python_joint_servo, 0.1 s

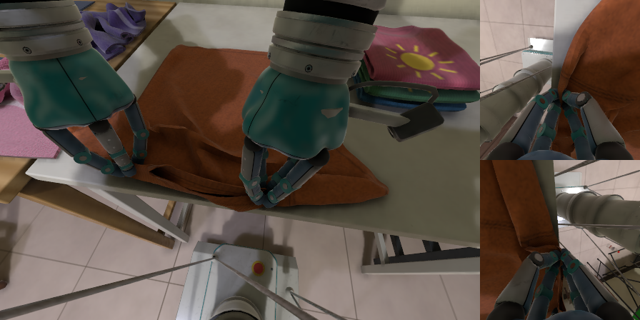R joints 110 14 -119 111 -58 31 136, 231 -7 33, -34 9 -94, -60 75 29, 1, tips 0 -7 123, 7 0 128, 0 8 126, -7 0 128. L joints 95 47 -118 132 -96 46 147, 242 173 30, -23 -5 -97, 62 76 -19, 0, tips 0 8 124, 7 0 126, 0 -5 127, -9 0 126. Torso joints 407. Base. Head 9 57. Camera 146 10 225, 53 8 -84, 15 -99 0
right.servo_j([1.916, 0.251, -2.080, 1.939, -1.015, 0.548, 2.377])
right.gripper.move(0.001)
right.move_thumb(0.000, -0.007, 0.123)
right.move_index(0.007, 0.000, 0.128)
right.move_middle(0.000, 0.008, 0.126)
right.move_ring(-0.007, 0.000, 0.128)
left.servo_j([1.652, 0.827, -2.064, 2.304, -1.680, 0.811, 2.568])
left.gripper.move(0.000)
left.move_thumb(0.000, 0.008, 0.124)
left.move_index(0.007, 0.000, 0.126)
left.move_middle(0.000, -0.005, 0.127)
left.move_ring(-0.009, 0.000, 0.126)
torso.move(0.407)
base.move(0.000, 0.000, 0.000)
head.move(0.151, 1.002)

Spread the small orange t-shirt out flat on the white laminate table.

right.servo_j([1.914, 0.249, -2.080, 1.936, -1.014, 0.549, 2.377])
right.gripper.move(0.000)
right.move_thumb(0.000, 0.016, 0.107)
right.move_index(-0.034, 0.000, 0.096)
right.move_middle(0.000, -0.029, 0.094)
right.move_ring(0.034, 0.000, 0.096)
left.servo_j([1.595, 0.852, -2.005, 2.305, -1.694, 0.868, 2.557])
left.move_thumb(0.000, -0.017, 0.107)
left.move_index(-0.030, 0.000, 0.095)
left.move_middle(0.000, 0.036, 0.096)
left.move_ring(0.027, 0.000, 0.095)
